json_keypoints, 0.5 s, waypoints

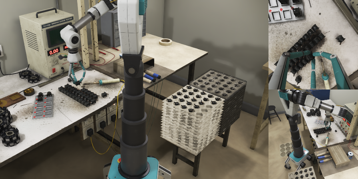R 407 -268 831, 1 -2 -100, -30 -95 1, 16, tips 0 -19 199, 4 2 198, -16 10 199. Base. Camera -202 1388 1785, 12 -85 -51, -99 -14 0
{"arm": {"points": [405.9, -266.4, 951.4, 412.5, -251.5, 831.1, 401.7, -285.4, 831.6], "thumb": [0.0, -19.4, 198.7], "index": [3.7, 2.1, 198.2], "middle": [-16.2, 9.8, 198.9]}, "base": [0.0, 0.0, 0.000]}

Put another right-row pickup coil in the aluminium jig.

{"arm": {"points": [452.9, -204.6, 952.6, 463.6, -210.1, 832.7, 445.5, -220.0, 833.3], "thumb": [0.0, -10.4, 195.7], "index": [-6.3, -2.9, 194.2], "middle": [-5.1, 1.8, 194.9]}, "base": [-0.2, 0.1, 0.000]}
